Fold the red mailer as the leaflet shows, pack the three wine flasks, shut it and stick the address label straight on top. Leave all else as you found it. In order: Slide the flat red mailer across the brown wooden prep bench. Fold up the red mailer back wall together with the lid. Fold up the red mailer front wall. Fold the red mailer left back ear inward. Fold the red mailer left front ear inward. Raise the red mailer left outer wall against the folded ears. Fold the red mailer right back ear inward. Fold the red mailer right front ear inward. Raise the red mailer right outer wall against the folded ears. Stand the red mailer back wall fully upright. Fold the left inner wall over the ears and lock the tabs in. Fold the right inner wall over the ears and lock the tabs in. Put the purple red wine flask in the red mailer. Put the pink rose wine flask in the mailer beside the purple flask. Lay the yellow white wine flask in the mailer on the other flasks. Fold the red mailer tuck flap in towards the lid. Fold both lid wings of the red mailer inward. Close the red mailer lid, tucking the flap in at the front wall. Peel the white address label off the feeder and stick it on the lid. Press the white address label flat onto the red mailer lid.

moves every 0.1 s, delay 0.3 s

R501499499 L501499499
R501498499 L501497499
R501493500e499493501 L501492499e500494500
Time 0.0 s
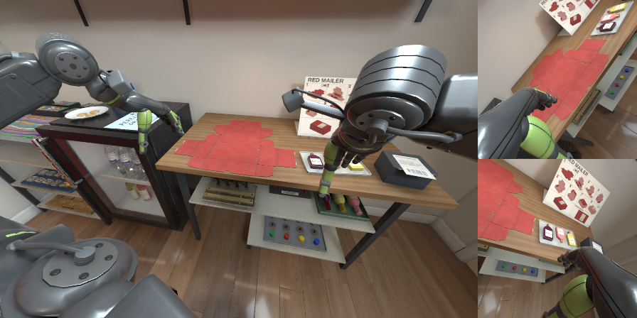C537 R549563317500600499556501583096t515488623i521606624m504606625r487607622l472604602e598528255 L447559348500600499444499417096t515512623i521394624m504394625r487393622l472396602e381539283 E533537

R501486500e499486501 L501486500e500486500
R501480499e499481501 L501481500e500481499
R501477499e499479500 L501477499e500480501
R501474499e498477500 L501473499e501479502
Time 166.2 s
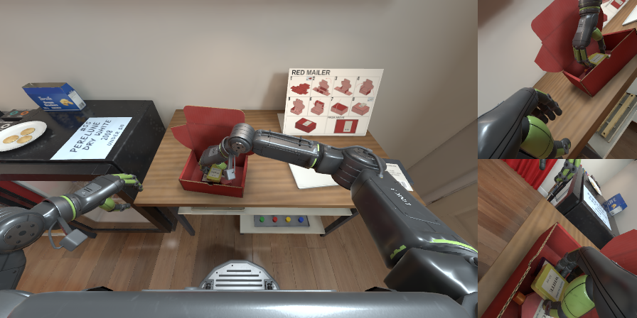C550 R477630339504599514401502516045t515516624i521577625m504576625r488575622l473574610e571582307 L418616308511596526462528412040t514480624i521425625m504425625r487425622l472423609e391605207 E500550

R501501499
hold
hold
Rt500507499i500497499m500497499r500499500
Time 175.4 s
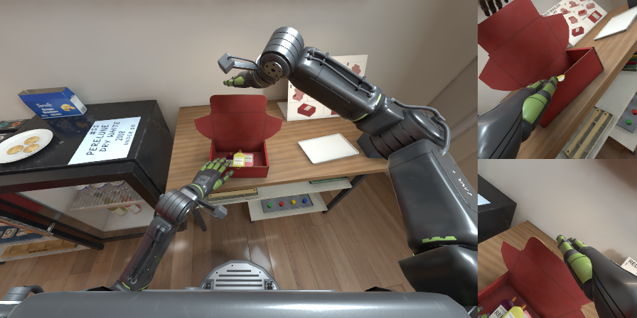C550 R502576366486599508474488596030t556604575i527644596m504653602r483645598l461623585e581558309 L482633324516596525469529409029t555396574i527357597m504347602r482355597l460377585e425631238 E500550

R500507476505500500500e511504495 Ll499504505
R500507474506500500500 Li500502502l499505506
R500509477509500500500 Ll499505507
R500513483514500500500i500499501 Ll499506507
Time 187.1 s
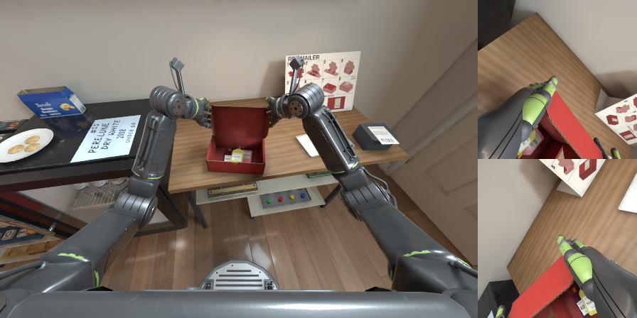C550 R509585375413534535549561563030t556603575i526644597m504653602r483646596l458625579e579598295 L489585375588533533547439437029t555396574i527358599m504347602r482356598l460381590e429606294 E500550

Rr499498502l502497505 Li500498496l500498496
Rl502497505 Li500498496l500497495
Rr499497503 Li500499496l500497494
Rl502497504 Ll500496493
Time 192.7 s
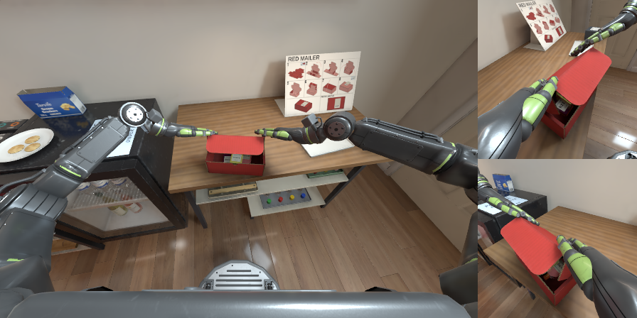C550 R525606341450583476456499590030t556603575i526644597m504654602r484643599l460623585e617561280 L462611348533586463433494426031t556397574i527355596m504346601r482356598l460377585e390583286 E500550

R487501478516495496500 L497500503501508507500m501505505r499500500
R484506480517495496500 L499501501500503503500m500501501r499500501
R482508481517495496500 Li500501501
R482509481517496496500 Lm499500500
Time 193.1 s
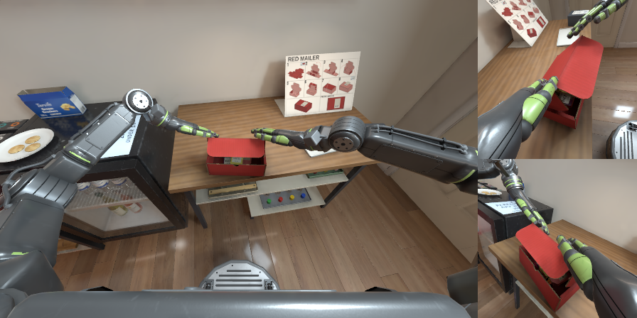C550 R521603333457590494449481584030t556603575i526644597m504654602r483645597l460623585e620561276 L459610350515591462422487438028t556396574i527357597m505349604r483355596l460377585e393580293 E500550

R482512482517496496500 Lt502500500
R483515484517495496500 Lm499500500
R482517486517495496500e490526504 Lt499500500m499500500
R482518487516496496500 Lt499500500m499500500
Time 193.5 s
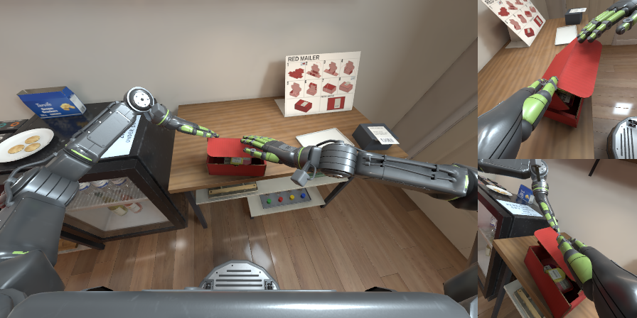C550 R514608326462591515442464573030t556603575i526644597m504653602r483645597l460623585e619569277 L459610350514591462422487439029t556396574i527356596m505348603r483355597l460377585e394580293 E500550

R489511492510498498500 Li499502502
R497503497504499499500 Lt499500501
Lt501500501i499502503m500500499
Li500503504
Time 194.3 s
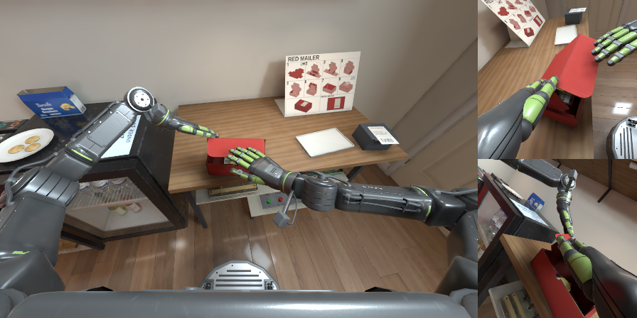C550 R507615321466588532435453560030t556603575i526644597m504653602r483645597l460623585e615579278 L459610350514591462422487439029t556396574i527356597m504347602r483355597l460377585e394580293 E500550

Lt501500500m500499500
Lt498499500
hold
Lt500500501i499502503
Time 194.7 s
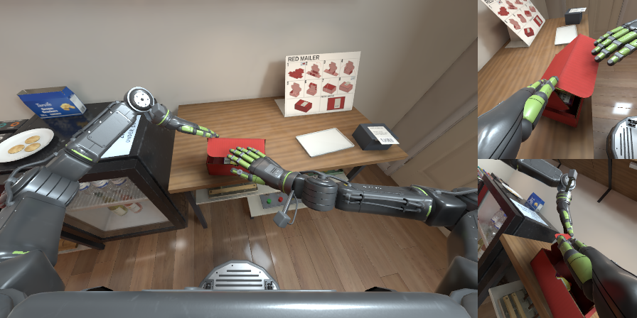C550 R507615321466588532435453560030t556603575i526644597m504653602r483645597l460623585e615579277 L459610350514591462422487439030t556396574i527356596m504347602r483355597l460377585e394580293 E500550

R502500499500499500500
R506503500500496500500 Li499502502
R506507500500496500500 Lt501500500i499505505
R502511500500500500500 L501500498500498501500i499504504
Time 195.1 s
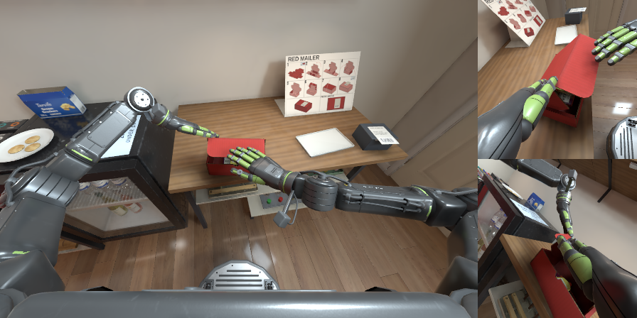C550 R508615321466588532435453560030t556603575i526644597m504653602r483645597l460623585e615579277 L459610350514591462422487439030t555396575i527356597m504346602r483355597l460377585e394580293 E500550

R499513500500502500500 L502500497t500500499i500502502
R498513500500503500500 L501500497500498501500t501500500
R498513501500503500500r499500500 L501500497499498501500t499500500
R498513501500503500500 L502499497499498500500t500500501
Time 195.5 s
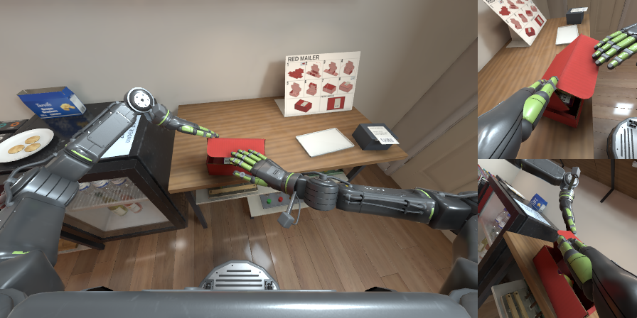C550 R509619322465588531434453558030t556603575i526644597m504653602r483645597l460623585e616580275 L460610350515591462423487438029t556396574i526357597m504346602r483355597l460377585e393580293 E500550

R498514503500504500500l500499501 L502499497500498500500
R497515508500504500500 L501501497i500501501
R497513511500504500500 L500501497
R497510512499505500500 L500502497t500500499
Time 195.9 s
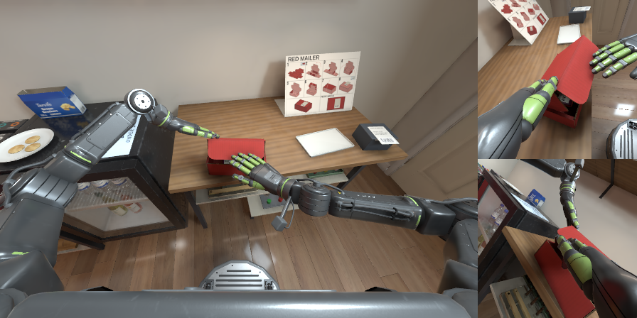C550 R508625323467588533437453562030t556603575i526644597m504653602r482647596l460623585e614586274 L461610349516591462425486435029t556396575i526358598m504346602r483355597l460377585e393580292 E500550

R498509508499504500500r500498502 L500503497501500500500
R499508503r499497503 L500505496503500500500i500501501
R500508499r498496504 L500507494504501501500m500501500
R500508498r497495505 L500508494504501501500
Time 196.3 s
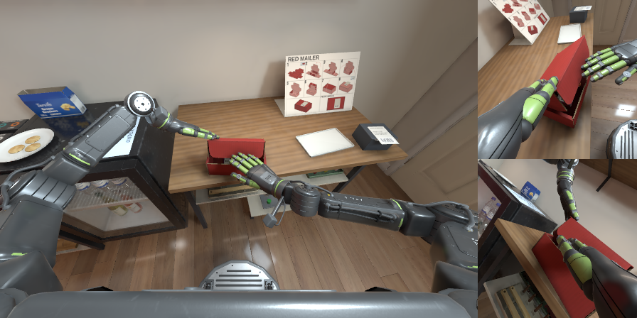C550 R507630328468588536441452565030t556603575i526644597m504653602r484648594l460623585e610592275 L461611348516592463425487435030t555396574i526357597m504346602r483355597l460377585e392581291 E500550

R500508498 L500509495505500500500i501501502
R501507497r497496504e499500501 L500510496507500500500
R501506496r496498503 L500511496508500501500m500500501
R500506496 L500511496509500501500e491502488
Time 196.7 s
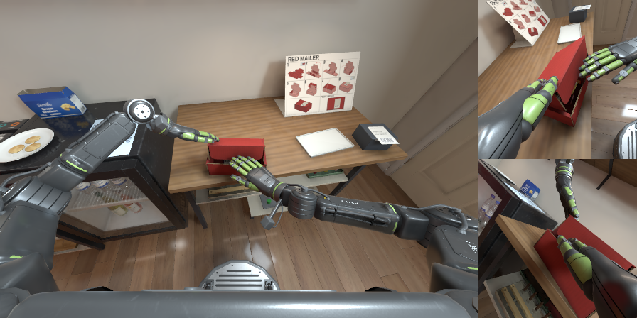C550 R507634327469588536441452565030t556603575i526644597m504653602r484644598l460623585e610594274 L461615347516594470425492434030t556396574i526356596m504346600r483355597l460377585e389583287 E500550

R500504497 L500511496509500500500i500503503m500502503
R500501497 L500512496509500500500
R500500497 L500514496509500501500i500503502
R500499497 L500515497509501501500
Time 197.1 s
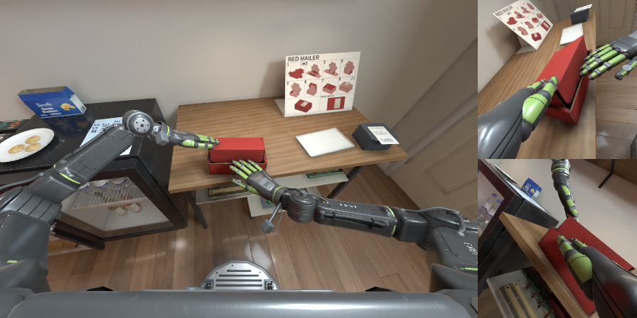C550 R507637326469588535441453565030t556603575i526644597m504653602r482642601l460623585e610595273 L461620346517597484425502433031t556396574i527355596m504345600r483355597l460377585e386584282 E500550

Rr498500499 L500512497507501501500i501503504
Li501505506m500503503
Rr498502497 Li501503504m501503504
Rr499503497 Li501505505m501504505
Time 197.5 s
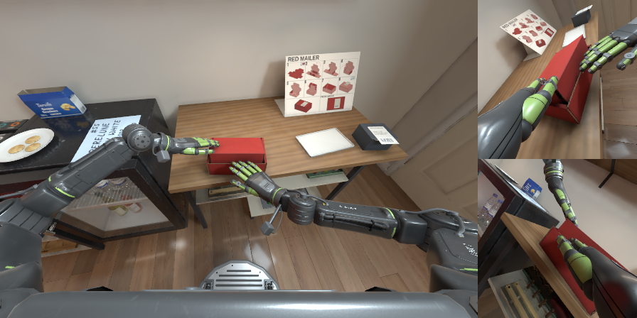C550 R507637325469588535441453565030t556603575i526644597m504653602r482642601l460623585e610595273 L461624346518598498425512434032t556396574i527355594m504345600r483355597l460377585e383587277 E500550

Rr499504496 Li501505505
R506497497 L500505498501500502500i501505506m501505505
R517494492 L500510498505500502500
R528492490500502500500r497502497 L501513498508500501500i500505505
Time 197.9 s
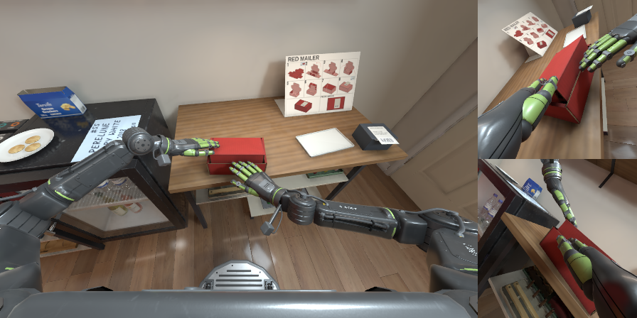C550 R507637324469588535441453565030t556603575i526644597m504653602r483643599l460623585e610595273 L461625346518598499426513434031t556396574i527356595m504345601r482355597l460377585e383587276 E500550

R534491491500504500500r500500499 L502513498509500501500i500503504
R539489495500506500500r501500501 L502512498507500501500i500502503m500503503
R543487499500508500500 L501511499505500501500i500502502
R546486501500510500500r501499501 L501511499i500502502
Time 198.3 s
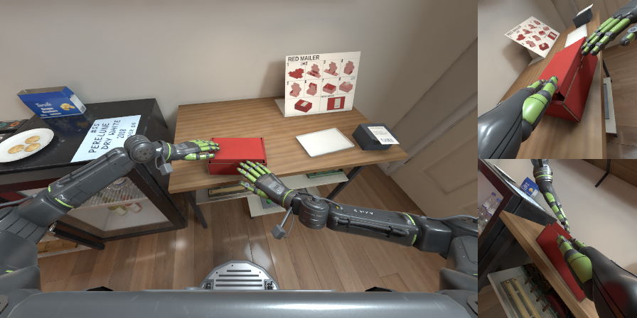C550 R518634321470588536443453567030t556603575i526644597m504653602r481645596l460623585e618589264 L461629346518598510426520436029t556396574i527358598m504347602r482355597l460377585e382589272 E500550

R547487500500510500500 L500511499m501503503
R547487500500509500500 L500508499i501501501
R546487501500509500500 L500506499499500502500i501501501m501504505
R536490501500508500500 L500499499i501501501
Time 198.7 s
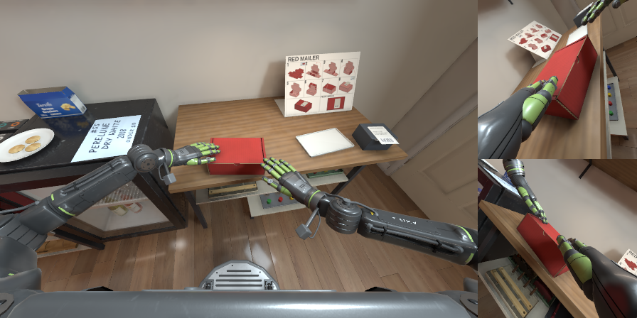C550 R538629321475588540453453574030t556603575i526644597m504653602r482645598l460623585e627577252 L461633347519597516426524437029t556396574i526358599m504347601r483355597l460377585e382591271 E500550

R517495500 L500488499i501501501
L496481500498501501500
R499500500 L487479502500504500500i500499498m501501501
L476483503501507499500i499498498m500497497
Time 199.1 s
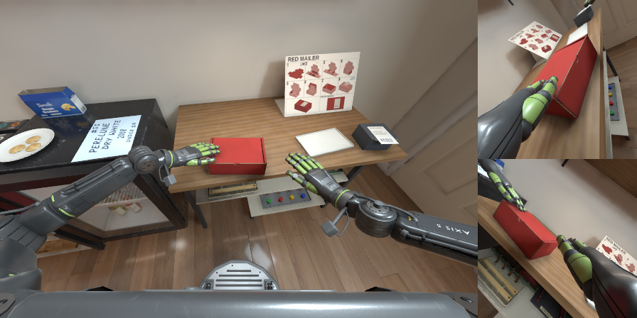C550 R552624322479588542461453579030t556603575i526644597m504653602r482645597l460623585e631565243 L461631347518597516426524437028t556396574i527358599m504349604r483355597l460377585e381590271 E500550

L467487504501509499500m499497496
L462489504501510498500
L461490504501511498500
L470493503501509498500
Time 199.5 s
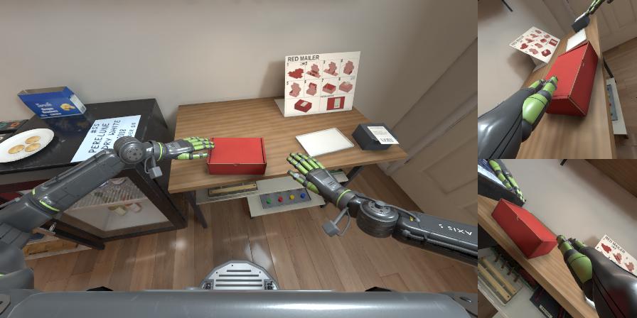C550 R552625322479588542461453579030t556603575i526644597m504653602r482645597l460623585e631565243 L452624348520597514421525444029t556396574i527356597m505348603r483355597l460377585e377584269 E500550

L487496501501504499500m500499500
hold
hold
hold
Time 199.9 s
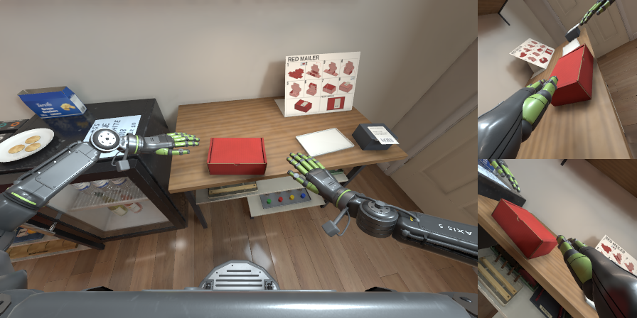C550 R552625322479588542461453579030t556603575i526644597m504653602r482645597l460623585e631565243 L440622350525596513416528454030t556396574i527356597m504347602r483355597l460377585e376582267 E500550

hold
L500498499
hold
hold
hold
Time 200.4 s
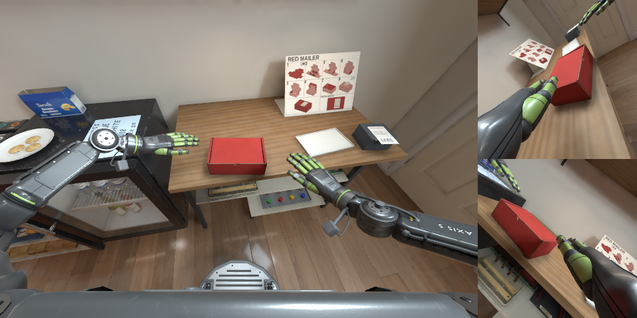C550 R552625322479588542461453579030t556603575i526644597m504653602r482645597l460623585e631565243 L440622350524596513416527454030t556396574i527356597m504346602r483355597l460377585e375582267 E500550

B500499505
B502496519
B505492536
B506490545
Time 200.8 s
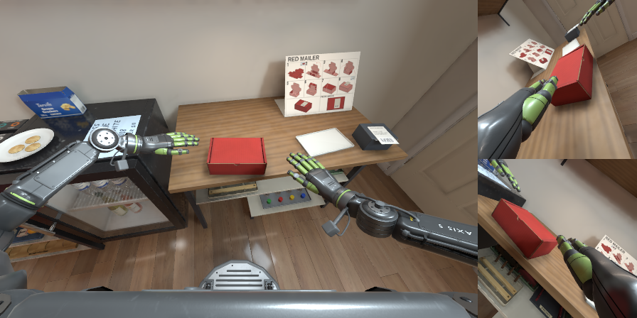C550 R552625322479588542461453579030t556603575i526644597m504653602r482645597l460623585e631565243 L440621350524596513416527454030t556396574i527356597m504346602r483355597l460377585e375582267 E500550

B505490542
B503493528
hold
R499498498500500500500
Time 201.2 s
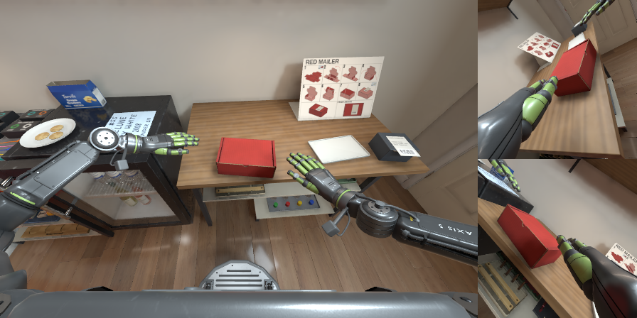C550 R552625322479588542461453579030t556603575i526644597m504653602r482645597l460623585e631565243 L440621350524596513416527454030t556396574i527356597m504346602r483355597l460377585e375582267 E500550

R498498498
hold
hold
hold
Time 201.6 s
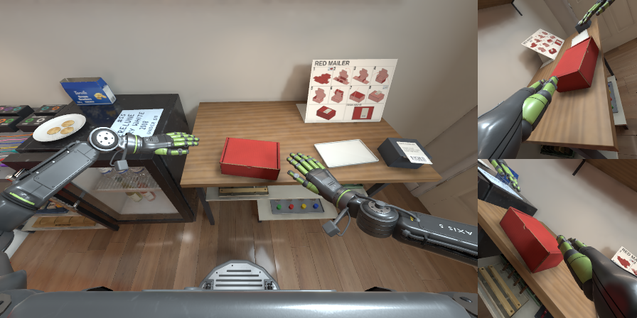C550 R552625322479588542461453579030t556603575i526644597m504653602r482645597l460623585e631565243 L440621350524596513416528454030t556396574i527356597m504346602r483355597l460377585e375582267 E500550

hold
hold
hold
Rt501500500i500499501
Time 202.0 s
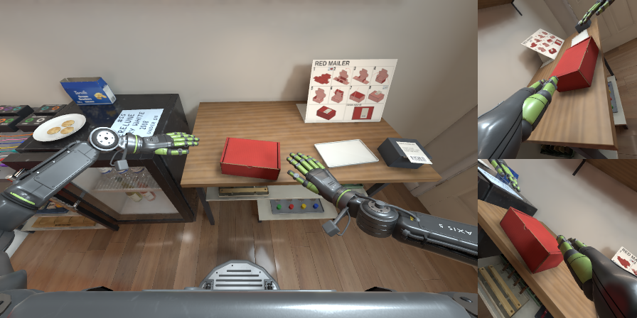C550 R552625322479588542461453579030t556603575i526644597m504653602r482645597l460623585e631565243 L440621350524596513416527454030t556396574i527356597m504346602r483355597l460377585e375582267 E500550

Rt516486508i499492508m500495504r500499502
Rt522459526i497483516m500483514r502491509l501498503
Rt505430542i496475521m500467520r503479517l504496506
Rt465413542i496476517m500469516r504476517l508489511
Rt445425523m500476509r503478512l510484514
Rt456454506i499488506m500484503r502483508
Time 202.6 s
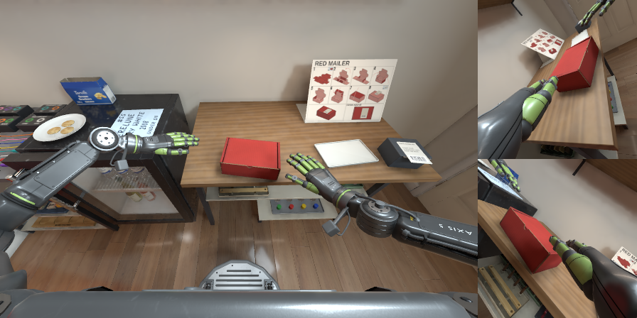C550 R552625322479588542461453579043t576578591i524631609m504641612r483639604l461622587e631565243 L440621350524596513416527454030t556396574i527356597m504346602r483355597l460377585e375582267 E500550

Rt479478497r501488504
Rt492492498l501498501
Rt493497499
Rl501499501
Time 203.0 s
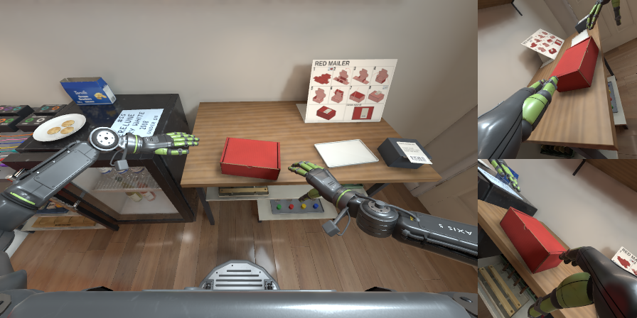C550 R552625322479588542461453579096t524493625i521609623m504608625r487611620l471605601e631565243 L440621350524596513416527454030t556396574i527356597m504346602r483355597l460377585e375582267 E500550

hold
hold
Rt499500500l500501500e499505497
hold
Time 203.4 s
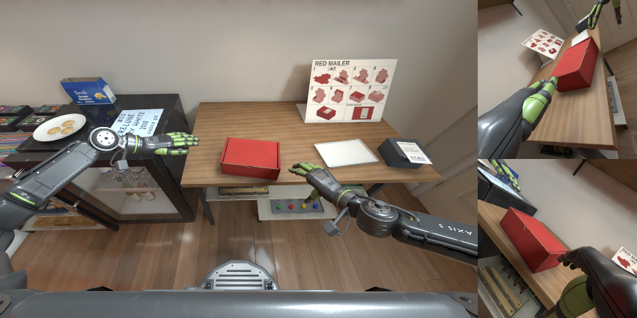C550 R552625322479588542461453579096t516488623i521606624m504606625r487607621l472604602e631565243 L440621350524596513416527454030t556396574i527356597m504346602r483355597l460377585e375582267 E500550

Re500504496
Re500505495
Re499508494
Re499508494
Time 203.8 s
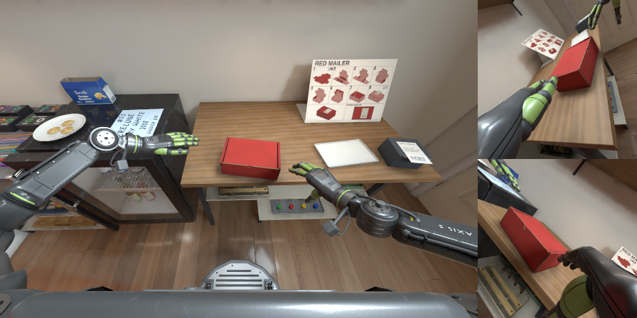C550 R552625322479588542460453579096t515488623i521606624m504606625r487607621l472603603e631567242 L440621350524596513416527454030t556396574i527356597m504346602r483355597l460377585e375582267 E500550

R501499499e498508494
Re498509493
Re497510494
Re498511492
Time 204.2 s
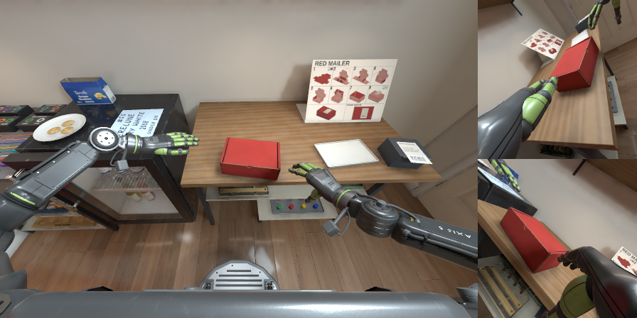C550 R552625322479588542460453579096t515488623i521606624m504606625r487607621l472603603e630570239 L440621350524596513416527454030t556396574i527356597m504346602r483355597l460377585e375582267 E500550

Re497513490
Re496513491
Re496513491
Re495515490
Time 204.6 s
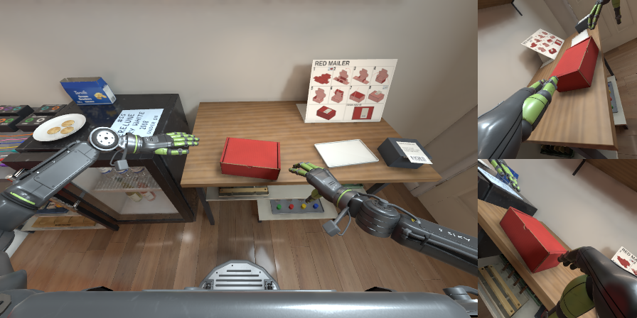C550 R552624322479588542460453579096t515488623i521606624m504606625r487607621l472603603e629575235 L440621350524596513416527454030t556396574i527356597m504346602r483355597l460377585e375582267 E500550

Re494516489
R509499499501502500500t500510501i500485501m500489500r500488500l500491504
R525498500503504500500t500512501i500484501m500488500r500487500l500490505
R536497500505505501500t500514501i500488500m500488500r500487500l500489504
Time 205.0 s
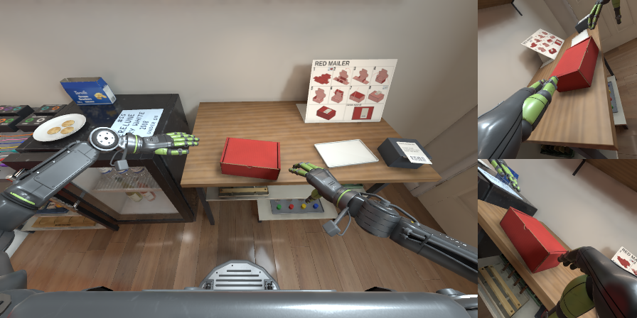C550 R552625322479588542460453579096t515488623i521606624m504606625r487607621l472603603e627581231 L440621350524596513416527454030t556396574i527356597m504346602r483355597l460377585e375582267 E500550

R544497500507506502500t500512500i500489500m500488500r500487500l500487502
R552497500508508501500t500513500i500487500m500488500r500487500l500486501
R556496500508508501500t500512500i500488500m499488500r500488500l500488500
R555495500508508501500t500511500i500488500m499488500r500488500l500491500
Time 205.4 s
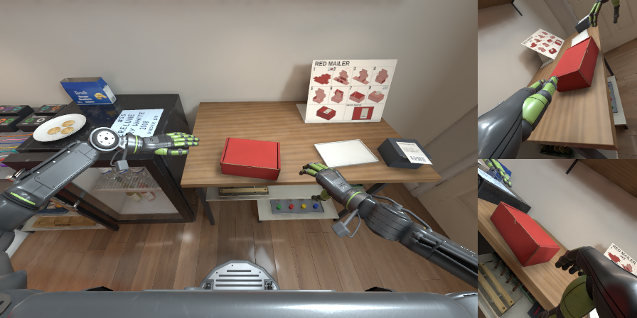C550 R564624322480585548465448578074t515502624i521589625m504593625r487592621l472589609e626579219 L440622350524596513416527454030t556396574i527356597m504346602r483355597l460377585e375582267 E500550

R554496501507508501500t500510500i500495500m500488500r500489500l500496500
R554496501507508501500t500509500i500495500m500495500r500495500l500497500
R554496501508508501500t500503500i500497500m500495500r500497500
R553496502508508501500t500503500
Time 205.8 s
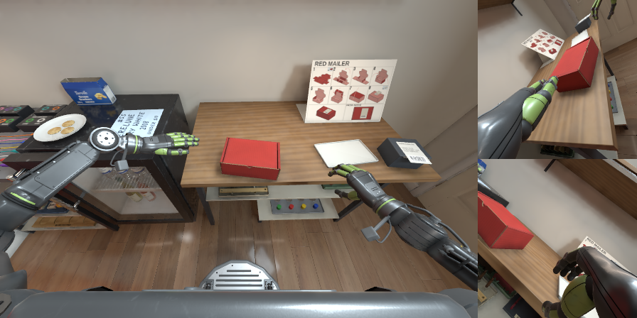C550 R588622323485579560476438575043t515517625i521573625m504576625r487575621l472574609e621580206 L440621350524596513416528454030t556396574i527356597m504346602r483355597l460377585e375582267 E500550

R553496502508508501500t500503499i500498499
R553496501508508501500t500501500i500499500
R553496501508508501500t500501500
R553496502508508501500
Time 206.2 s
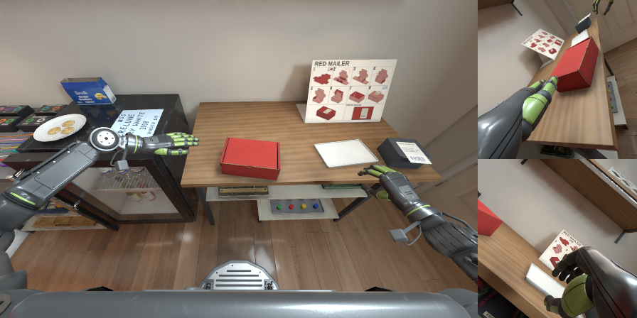C550 R612620324492571570485429569032t515523625i521570625m504570625r487570621l472572609e618585202 L440621350524596513416527454030t556396574i527356597m504346602r483355597l460377585e375582267 E500550

R553496502508508502500
R553496502508508502500
R553496502508508501500
R552496502507508501500
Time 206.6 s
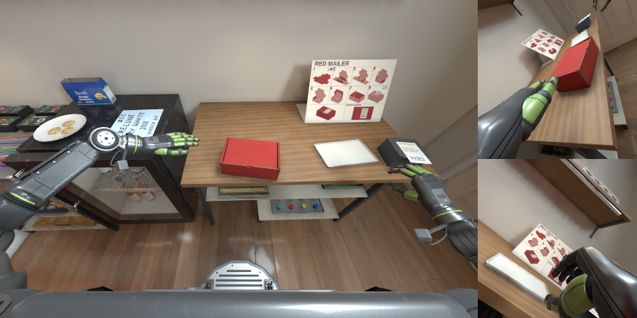C550 R636618325499561579494421561030t515524624i521569625m504569625r487570621l472572609e616591205 L440621350524596513416527454030t556396574i527356597m504346602r483355597l460377585e375582267 E500550

R550499505507508501500
R547502510507508501500
R534509520504506501500
R519517530502503500500
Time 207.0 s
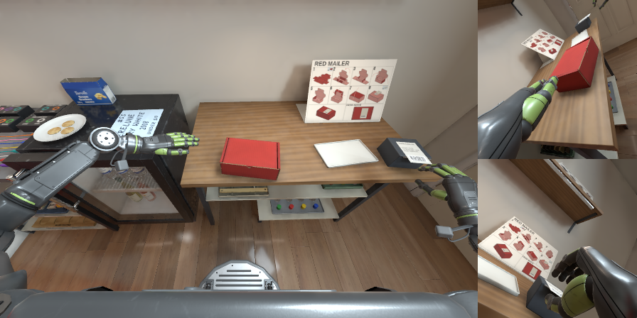C550 R660617326507552585503414552029t515524624i521569625m504569625r487570621l472572609e617595216 L440621350524596513416527454030t556396574i527356597m504346602r483355597l460377585e375582267 E500550

R507513525
R501504511
hold
hold
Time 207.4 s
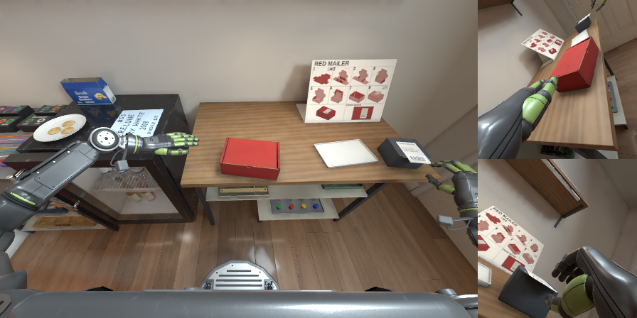C550 R673622335513546588507411546029t515524624i521569625m504569625r487570621l472572609e618599234 L440621350524596513415527454030t556396574i527356597m504346602r483355597l460377585e375582267 E500550

hold
hold
hold
R499498500
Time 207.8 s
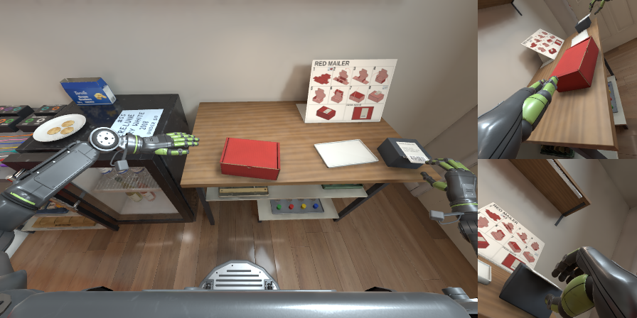C550 R674622337513547588507411546029t515524624i521569625m504569625r487570621l472572609e618599234 L440621350524596513416527454030t556396574i527356597m504346602r483355597l460377585e375582267 E500550

hold
hold
R499499509500499500500
R499500518
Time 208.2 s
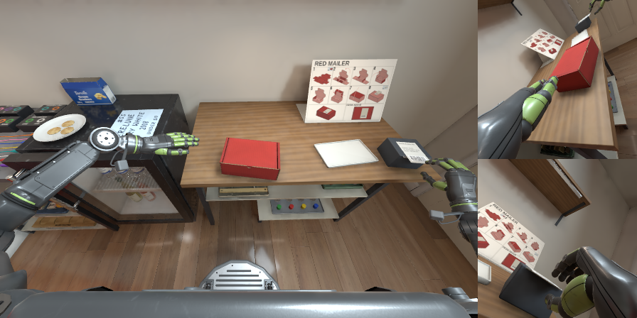C550 R674622337513547587507412546029t515524624i521569625m504569625r487570621l472572609e618599234 L440622350524596513416527454030t556396574i527356597m504346602r483355597l460377585e375582267 E500550

R499501522500499500500
R499501520
R499499511
R499499502
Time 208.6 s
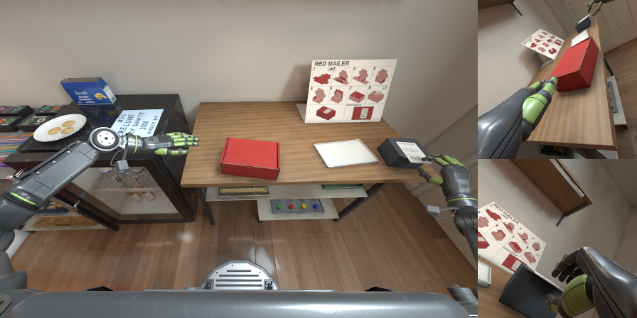C550 R673623344512547588506411546029t515524624i521569625m504569625r487570621l472572609e618598242 L440622350524596513415527454030t556396574i527356597m504346602r483355597l460377585e375582267 E500550

hold
R499498499
hold
hold
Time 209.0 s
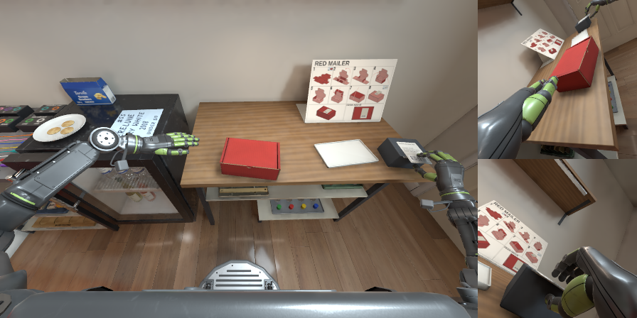C550 R674623346512547588506412546029t515524624i521569625m504569625r487570621l472572609e618598246 L440621350524596513416527454030t556396574i527356597m504346602r483355597l460377585e375582267 E500550

Rt500505500i500495500m500495500r500496500l500495500
hold
Ri500495500m500495500r500495500l500495500
Rt500504500i500495500m500495500r500495500l500494500
